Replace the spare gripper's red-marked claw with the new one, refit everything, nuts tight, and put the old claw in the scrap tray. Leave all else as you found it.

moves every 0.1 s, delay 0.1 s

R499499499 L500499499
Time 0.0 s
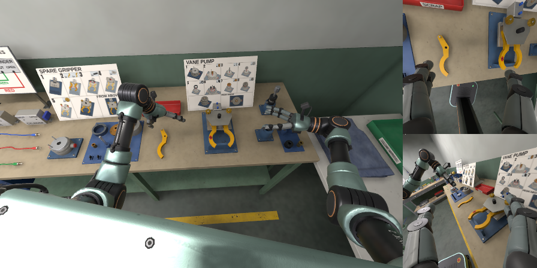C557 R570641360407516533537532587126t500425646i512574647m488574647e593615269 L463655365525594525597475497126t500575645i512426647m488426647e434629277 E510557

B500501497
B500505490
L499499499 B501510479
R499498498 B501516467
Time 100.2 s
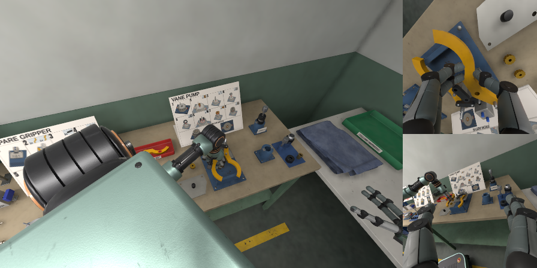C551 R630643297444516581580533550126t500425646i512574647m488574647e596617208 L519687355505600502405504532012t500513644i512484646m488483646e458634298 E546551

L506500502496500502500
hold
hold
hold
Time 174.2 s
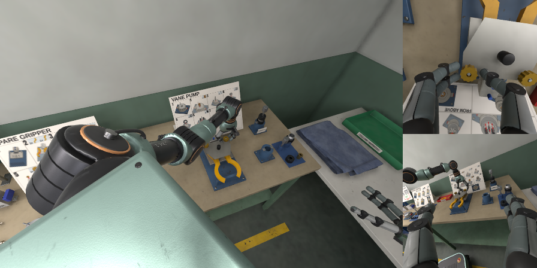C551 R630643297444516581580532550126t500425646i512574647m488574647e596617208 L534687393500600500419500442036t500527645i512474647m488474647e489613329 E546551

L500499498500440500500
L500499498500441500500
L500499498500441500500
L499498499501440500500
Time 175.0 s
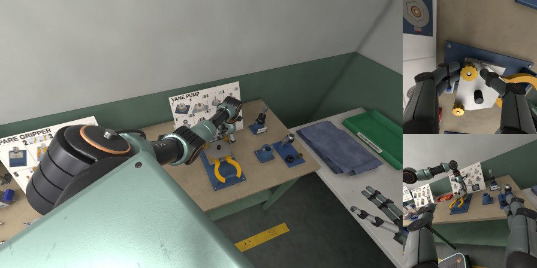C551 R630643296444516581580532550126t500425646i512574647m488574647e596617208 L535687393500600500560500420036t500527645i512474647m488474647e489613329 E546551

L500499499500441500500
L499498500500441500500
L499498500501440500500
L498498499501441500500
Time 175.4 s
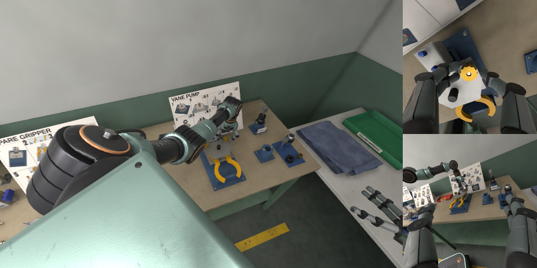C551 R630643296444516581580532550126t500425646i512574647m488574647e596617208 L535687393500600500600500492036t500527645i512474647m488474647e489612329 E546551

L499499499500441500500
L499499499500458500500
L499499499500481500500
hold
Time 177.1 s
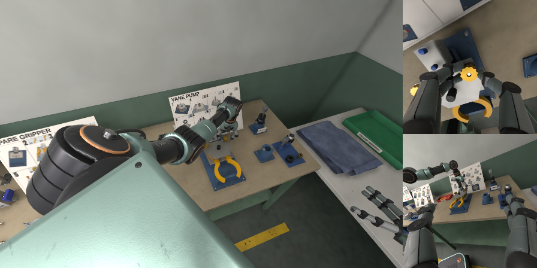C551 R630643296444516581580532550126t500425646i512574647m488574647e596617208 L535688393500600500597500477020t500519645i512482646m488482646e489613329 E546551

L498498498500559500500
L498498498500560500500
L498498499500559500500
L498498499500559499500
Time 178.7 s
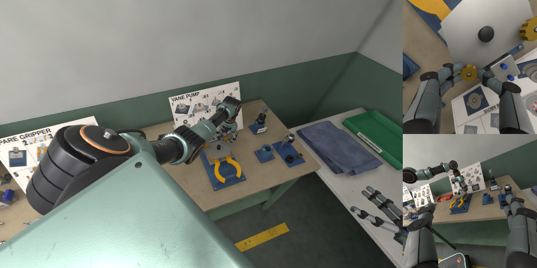C551 R630643296444516581580532550126t500425646i512574647m488574647e596617208 L534688393500600500417500555021t500520645i512482647m488482646e489613329 E546551

L500498499500559500500
L500498499500560500500t500486495
L500498499500560500500
L500498499501558500500
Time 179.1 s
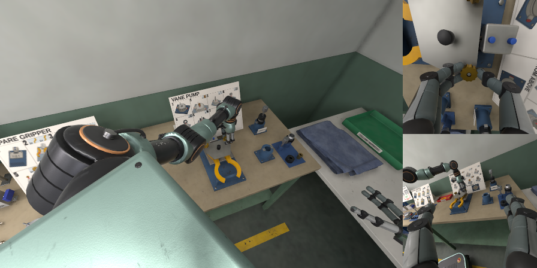C551 R630643296444516581580532550126t500425646i512574647m488574647e596617208 L534688393500600499486500599021t500520645i512482647m488482646e489612329 E546551

L500498498501559500500
L499498498500542500500
L499498499500519500500
hold
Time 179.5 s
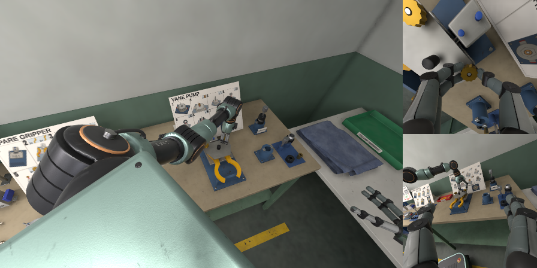C551 R630643296444516581580532550126t500425646i512574647m488574647e596617208 L535688393500600500543500590021t500520645i512482647m488482646e489612329 E546551

hold
Lt500488496i500510497m500508498
Lt500495498i500504499m500504499
Lt500501500i500499500m500499500
L499498498500496500500t500502500i500498500m500498500
L499499499500477500500t500503500i500497500m500497500
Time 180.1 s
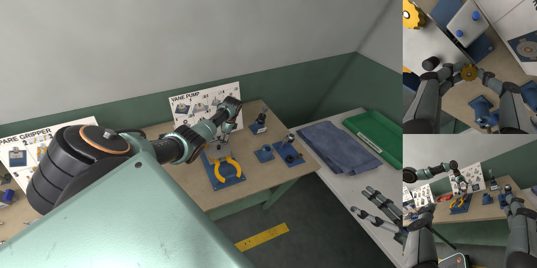C551 R630643296444516581580532550126t500425646i512574647m488574647e596617208 L535688393500600500543500590023t500521645i512480647m488480647e489612329 E546551

L498499499500455500500t500503500i500496500m500496500
L498499499500444500500t500506500i500494500m500495500
L498499498500441500500t500504500
L499499498500441499500m500497500
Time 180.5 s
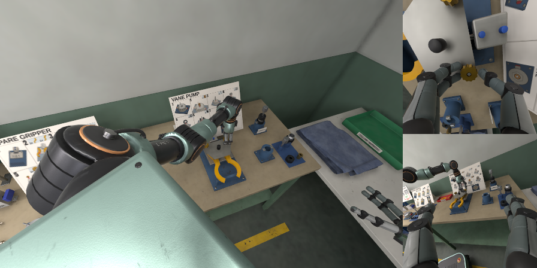C551 R630643296444516581580532550126t500425646i512574647m488574647e596617208 L534688393500600500473500596034t500527645i512475647m488475647e489612329 E546551

L498498498500440500500t500501500
L498498499500440500500
L498499498500440500500
L499499498500441500500
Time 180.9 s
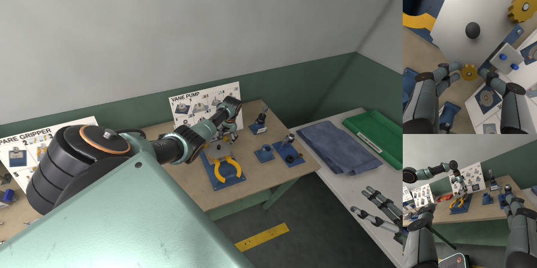C551 R630643296444516581580532550126t500425646i512574647m488574647e596617208 L534687393500600500409500542036t500527645i512474647m488474647e489613329 E546551

L499499498500441500500
L499499498500440500500
L499499498500440500500
L499498498500442500500
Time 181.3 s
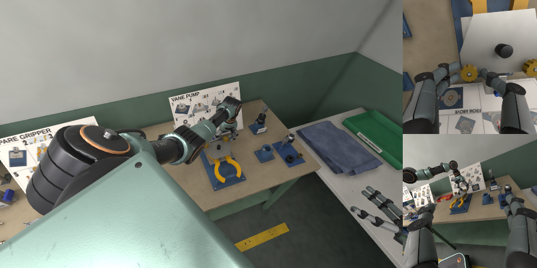C551 R630643296444516581580532550126t500425646i512574647m488574647e596617208 L534688393500600500408500460036t500527645i512474647m488474647e489613329 E546551

L499498498500441500500
L499499499500441500500
L500499499500441500500
L500499499501441500500
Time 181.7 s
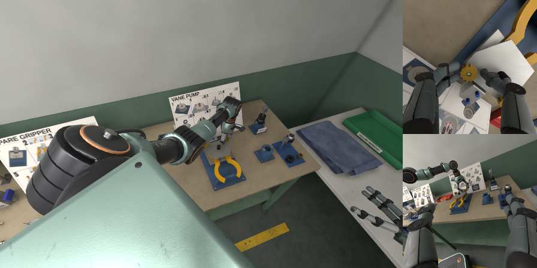C551 R630643296444516581580532550126t500425646i512574647m488574647e596617208 L534688393500600499459499409036t500527645i512474647m488474647e489613329 E546551

L500499498501440500500
L499499499500441500500
L499498499500441499500
L499498499500440500500
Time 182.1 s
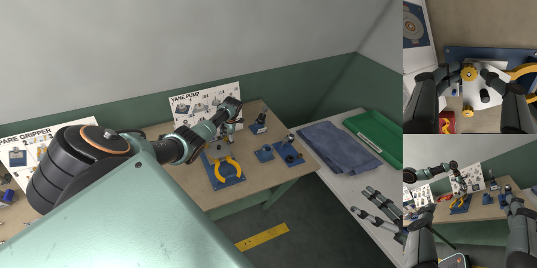C551 R630643297444516581580532550126t500425646i512574647m488574647e596617208 L535688393500600500541500409036t500527645i512474647m488474647e489613329 E546551

L499499499500440500500
L500499500500440500500
L499499499500441500500
L499498499500441500500
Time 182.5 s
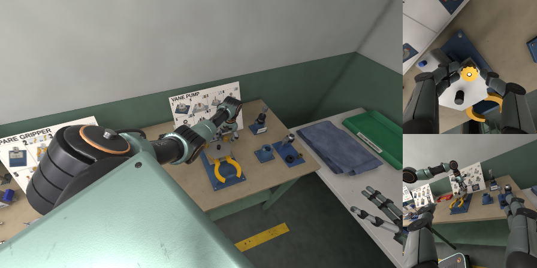C551 R630643296444516581580532550126t500425646i512574647m488574647e596617208 L535688393500600500596500471036t500527645i512474647m488474647e489613329 E546551

L499498499500440500500
L499499500500442500500
L499499500501458500500
L499498499501481500500
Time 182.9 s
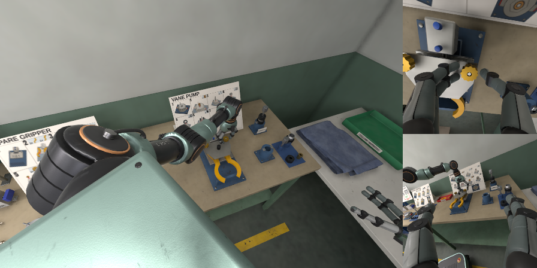C551 R630643296444516581580532550126t500425646i512574647m488574647e596617208 L535688393500600500584500555036t500527645i512474647m488474647e489612329 E546551

L499498498500496500500
hold
L499499499500500500500t500498500i500503500m500502500
Lt500495500i500506500m500505500
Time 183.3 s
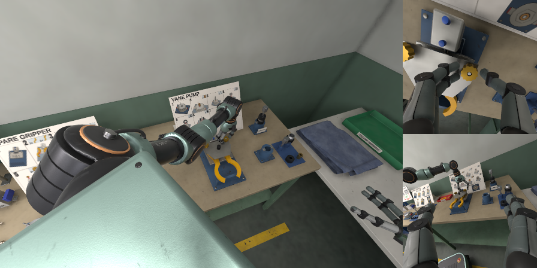C551 R630643296444516581580532550126t500425646i512574647m488574647e596617208 L535688393500600500581500558036t500527645i512474647m488474647e489613329 E546551

L499499499
Lt500495500i500506500m500505500
Lt500495500i500505500m500505500
Lt500495499i500505499m500505499
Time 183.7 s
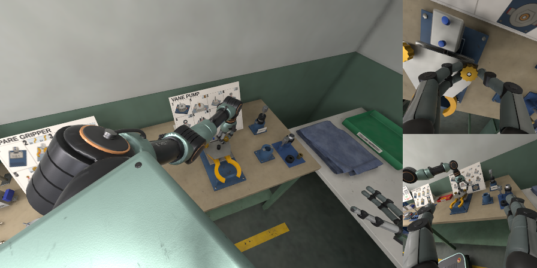C551 R630643296444516581580532550126t500425646i512574647m488574647e596617208 L535688393500600500581500558025t500522645i512480647m488479647e489613329 E546551

Lt500487495i500511496m500510496
L499499499500517500500t500484494i500513495m500512496
L499499498500540500500t500486495i500511496m500510497
L499498498500554500500t500486495i500512496m500510497
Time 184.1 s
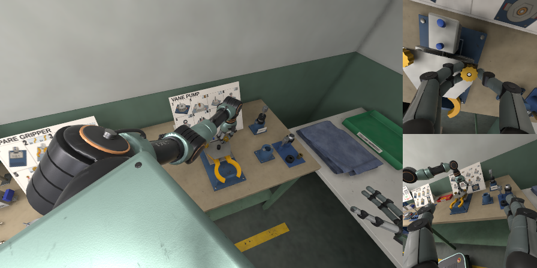C551 R630643296444516581580532550126t500425646i512574647m488574647e596617208 L535688393500600500590500545021t500520645i512482646m488482646e489613329 E546551

L499498498500559500500
L499498498500560500500t500485494m500511496
L499498498500559500500t500483493i500514495m500512496
L499499498500559500500
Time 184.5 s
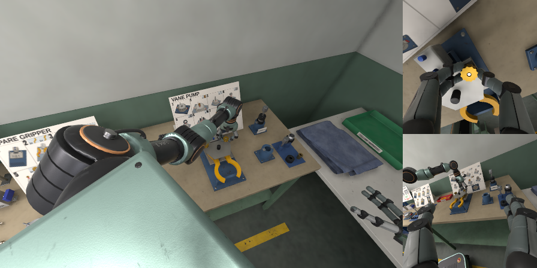C551 R630643296444516581580532550126t500425646i512574647m488574647e596617208 L535688393500600500593500463021t500520645i512482646m488482646e489613329 E546551

L498499498500559500500t500484494
L498498498500560500500i500513495
L498498499500560500500
L498499499500559500500
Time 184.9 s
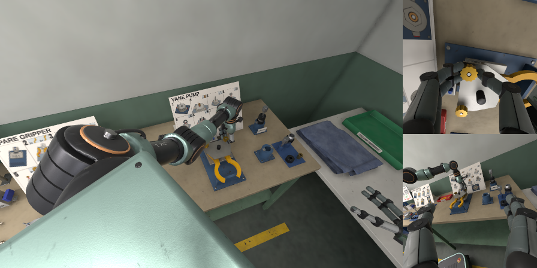C551 R630643296444516581580532550126t500425646i512574647m488574647e596617208 L535688393500600500534500406020t500519645i512482646m488482646e489613329 E546551

L498498499500560500500
L498498499500561500500
L499499499500560500500
L499498499500560500500
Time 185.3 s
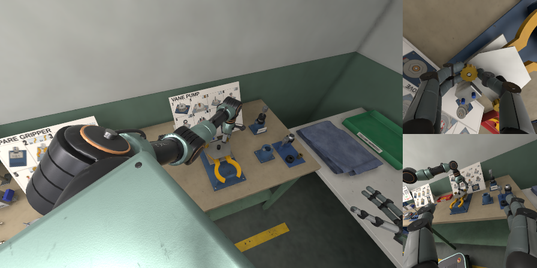C551 R630643296444516581580532550126t500425646i512574647m488574647e596617208 L534688393500600500452500412020t500520645i512482646m488482646e489613329 E546551

L499498499500559500500
L499499499500559500500
L499498499500560500500
L499498499500559500500
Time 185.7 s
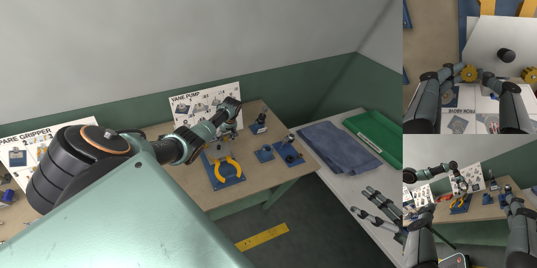C551 R630643296444516581580532550126t500425646i512574647m488574647e596617208 L534688393500600500401500488020t500520645i512482646m488482646e489613329 E546551

L499499499500559500500
L499498499500560500500
L499498499500559500500
L500498499500560500500
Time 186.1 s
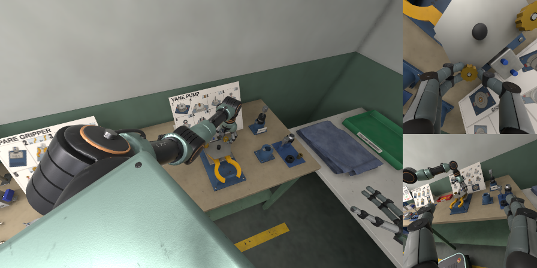C551 R630643296444516581580532550126t500425646i512574647m488574647e596617208 L534688393500600500419500558020t500520645i512482646m488482646e489613329 E546551

L500498499500559500500
L500498499500559500500
L500498499500559500500
L500498498501559500500
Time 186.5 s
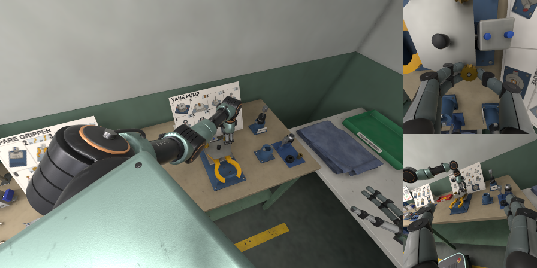C551 R630643296444516581580532550126t500425646i512574647m488574647e596617208 L534688393500600499500501600020t500520645i512482646m488482646e489612330 E546551

L500498498501549500500
L499498498500528500500
hold
hold
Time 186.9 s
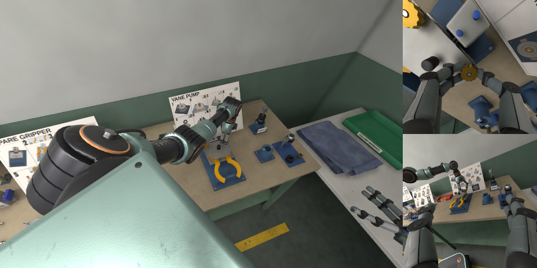C551 R630643296444516581580532550126t500425646i512574647m488574647e596617208 L535688393500600500544500590020t500520645i512482646m488482646e489612329 E546551

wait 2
Lt500487495i500510497m500509497
Lt500495498i500504499m500503499
Lt500501500i500499500m500499500
L499498499500496500500t500502500i500498500m500498500
L499499499500477500500t500503500i500497500m500497500
L499499499500455500500t500504500i500496500m500496500
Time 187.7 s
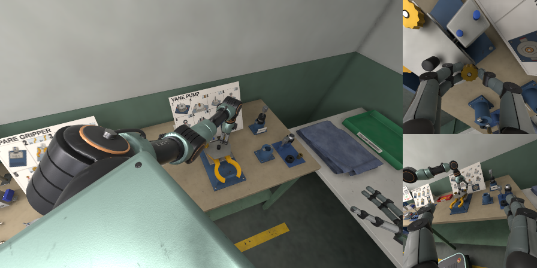C551 R630643296444516581580532550126t500425646i512574647m488574647e596617208 L535688393500600500539500592025t500522645i512480647m488480646e490612330 E546551

L498499499500444500500t500506500i500494500m500494500
L498498499500442500500t500504500
L498499499500442500500
L498499498500441500500
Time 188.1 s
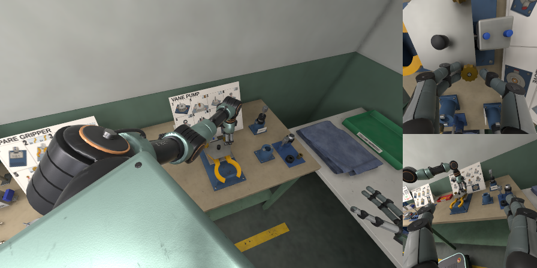C551 R630643296444516581580532550126t500425646i512574647m488574647e596617208 L534688393500600500472500596035t500527645i512475647m488475646e489612330 E546551

L498499498500441500500
L499498498500441500500
L499498498500440500500
L499499498500441500500
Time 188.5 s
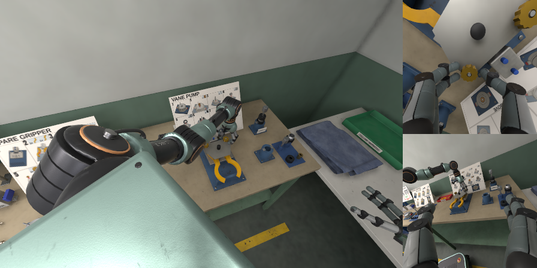C551 R630643296444516581580532550126t500425646i512574647m488574647e596617208 L534688393500600500410500543036t500528645i512474647m488474646e489613329 E546551

L499499498500440500500
L499499498500442500500
L499499498500441500500
L499499498500441500500
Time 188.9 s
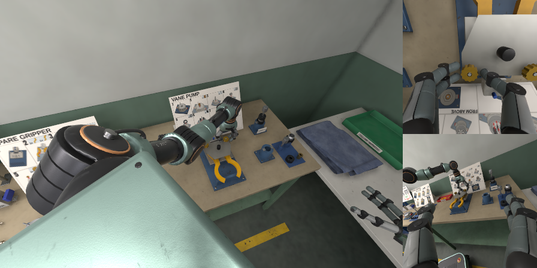C551 R630643296444516581580532550126t500425646i512574647m488574647e596617208 L534688393500600500412500452036t500528645i512474647m488474646e489613329 E546551

L499499499500442500500
L499499499500442500500
L500498499500441500500
L500498498500441500500
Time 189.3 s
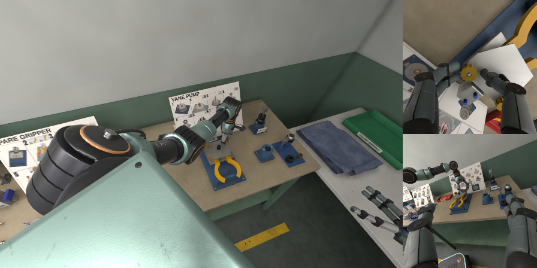C551 R630643296444516581580532550126t500425646i512574647m488574647e596617208 L534688393500600500467500406036t500528645i512474647m488474646e489613329 E546551

L500498499500440500500
L499499499500441500500
L499499499501441500500
L499499499501442500500
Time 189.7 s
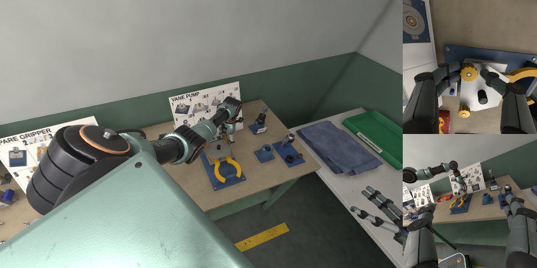C551 R630643296444516581580532550126t500425646i512574647m488574647e596617208 L535688393500600499557500418036t500528645i512474647m488474646e489613329 E546551

L500498499500442500500
L499498499500441500500
L499499500500441500500
L499499500500442500500
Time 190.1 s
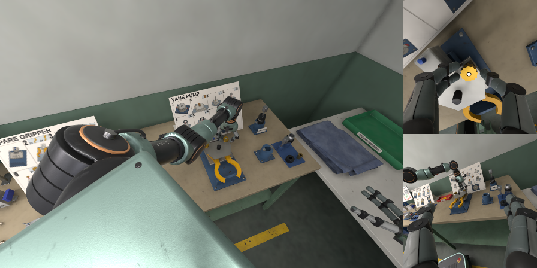C551 R630643296444516581580532550126t500425646i512574647m488574647e596617208 L535688393500600500599500488036t500528645i512474647m488474646e490612329 E546551

L499498500500442500500
L499498499500457500500
L499499499501481500500
hold
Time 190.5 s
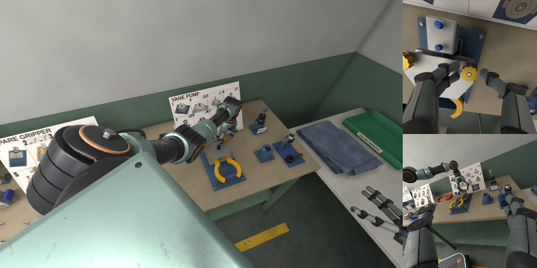C551 R630643296444516581580532550126t500425646i512574647m488574647e596617208 L535688393500600499586500551036t500528645i512474647m488474646e490612330 E546551

L499499498500500500500
Lt500499500i500502500m500501500
L499498499t500490500i500510500m500510500
Lt500495499i500504499m500504499
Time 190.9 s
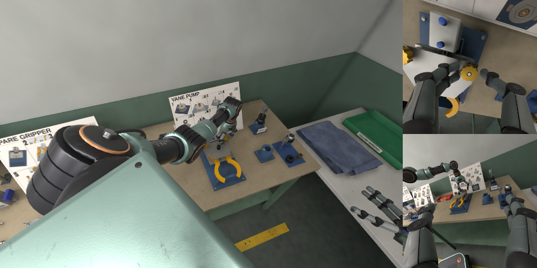C551 R630643296444516581580532550126t500425646i512574647m488574647e596617208 L535688393500600500584500554035t500527645i512475647m488474646e490612329 E546551

Lt500499500i500501500m500501500
Lt500501500i500505500m500505500
Lt500501501i500504501m500504501
Lt500501500i500505500
L499499499500516499500t500494498i500505498m500504498
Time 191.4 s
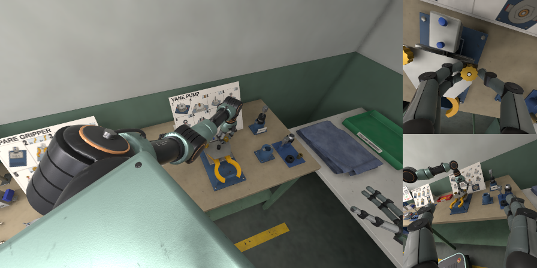C551 R630643296444516581580532550126t500425646i512574647m488574647e596617208 L535688393500600500584500554026t500523645i512480647m488481647e490612329 E546551

L499499499500539499500t500480492i500515494m500514494
L499499499500554500500t500469484i500524488m500523489
L500498499500557500500t500467482i500527487m500525488
L499498499500558500500i500527487m500525488
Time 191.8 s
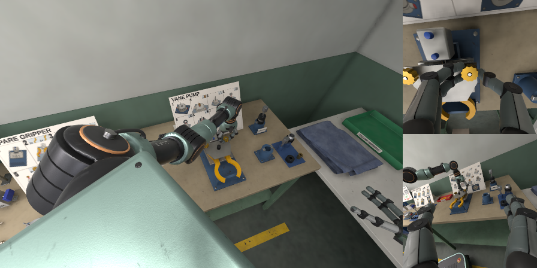C551 R630643297444516581580532550126t500425646i512574647m488574647e597617208 L535688393500600500599500512020t500520644i512482646m488483646e490612329 E546551

L499497498500557499500
L499497498501558499500
L499498498500559500500
L499497498500559500500
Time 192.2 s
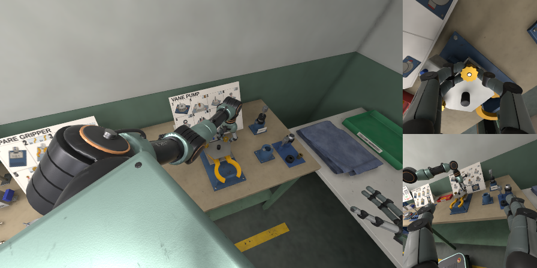C551 R630643296444516581580532550126t500425646i512574647m488574647e596617208 L535688393500600500569500428019t500520644i512483646m488483645e489613329 E546551

L499497498500557500500
L499497499500558500500
L499497498500558500500
L499497498500559500500
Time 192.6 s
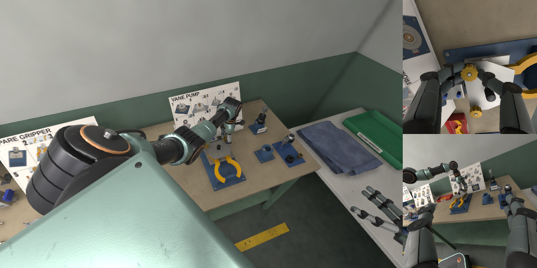C551 R630643296444516581580532550126t500425646i512574647m488574647e596617208 L534688393499600500495500400019t500520644i512483646m488483645e489613329 E546551

L498497499500559500500
L498497499499558500500
L499497499499558500500
L499497499500558500500
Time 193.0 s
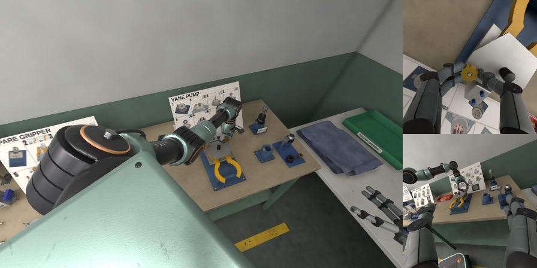C551 R630643296444516581580532550126t500425646i512574647m488574647e596617208 L534688393500600500423500437019t500520644i512483646m488483645e489613329 E546551

L499497499500558500500
L499497499500558500500
L499497499500558500500
L499497499500557500500
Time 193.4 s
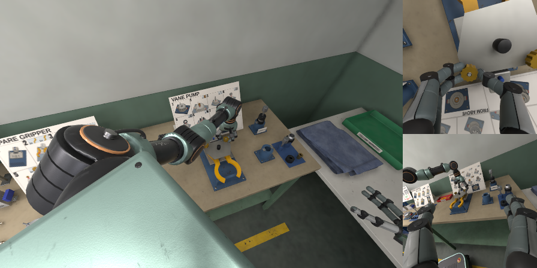C551 R630643296444516581580532550126t500425646i512574647m488574647e596617208 L534688393500600500401500513019t500520644i512482646m488484645e489613329 E546551

L499497499500558500500
L499497499501543500500
L498497498501521500500
Li500531485m500521490
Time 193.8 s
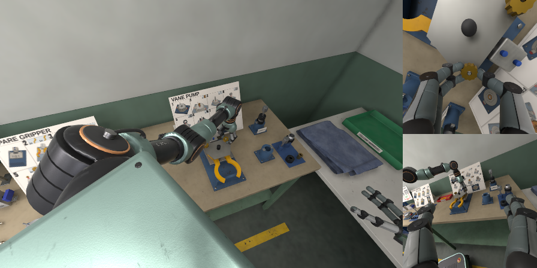C551 R630643296444516581580532550126t500425646i512574647m488574647e596617207 L535688393501600500429500570018t500519644i512481646m488486645e489612329 E546551

hold
Lt500472486i500528488m500518492
Lt500487495i500513496m500509497
Lt500501500i500500501m500500499
Lt500502500i500498500m500499500
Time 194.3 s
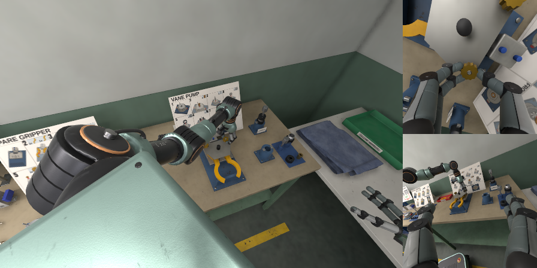C551 R630643296444516581580532550126t500425646i512574647m488574647e596617207 L534688393501600501432500573019t500520644i512480647m488486646e488613328 E546551

Lt500503500i500498500m500498500
Lt500503500i500497499m500497500
Lt500505501i500495500m500492500
Lt500505501i500496500m500490500
